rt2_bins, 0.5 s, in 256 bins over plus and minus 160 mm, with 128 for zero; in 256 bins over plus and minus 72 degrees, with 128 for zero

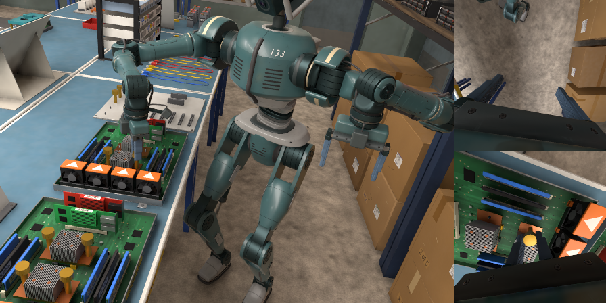R 493 -153 72, -1 0 -100, 50 87 -1, 24. L 351 408 219, 0 0 -100, -26 97 0, 110. Base. Camera 1183 567 679, -74 -44 -50, -57 81 12

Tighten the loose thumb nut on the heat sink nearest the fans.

0 128 128 128 128 127 22 255 128 128 128 128 128 128 0 128 128 128
